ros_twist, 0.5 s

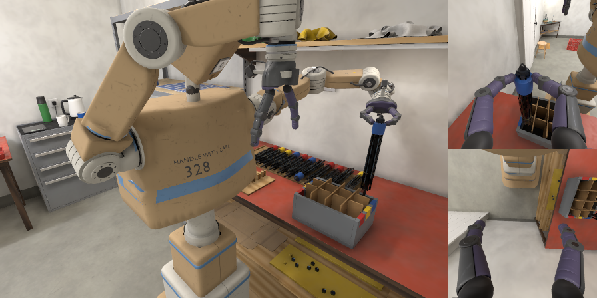R 282 34 1269, 0 0 -100, 0 100 0, 126, tips 0 -74 146, 0 74 147. L 363 480 1202, 32 -91 -25, -95 -32 -2, 25, tips 0 23 145, 0 -19 146. Base. Camera 589 -401 1447, -69 62 -39, 68 73 -4

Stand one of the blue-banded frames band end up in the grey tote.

right_twist: {linear: {x: 0.000, y: 0.000, z: 0.000}, angular: {x: 0.00, y: 0.00, z: 0.00}}
right_gripper: {position: 0.126}
right_thumb: {thumb_x: 0.000, thumb_y: 0.000, thumb_z: 0.000}
right_index: {index_x: 0.000, index_y: 0.000, index_z: 0.000}
left_twist: {linear: {x: 0.001, y: 0.001, z: -0.169}, angular: {x: 0.00, y: 0.00, z: 0.00}}
left_gripper: {position: 0.011}
left_thumb: {thumb_x: 0.000, thumb_y: 0.000, thumb_z: 0.000}
left_index: {index_x: 0.000, index_y: 0.000, index_z: 0.000}
cmd_vel: {linear: {x: 0.000, y: 0.000}, angular: {z: 0.000}}
